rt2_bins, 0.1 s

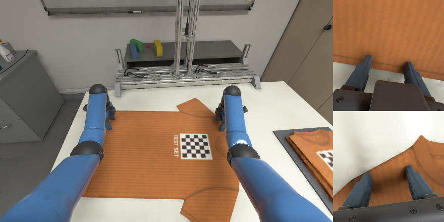R 682 -307 14, 0 0 -100, -100 0 0, 65. L 688 318 18, 0 0 -100, -100 0 0, 65. Base. Head 0 45. Camera 111 0 692, 71 0 -71, 0 -100 0

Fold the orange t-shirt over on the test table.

0 128 128 128 128 128 128 78 128 128 127 128 128 128 79 128 128 128 128 128
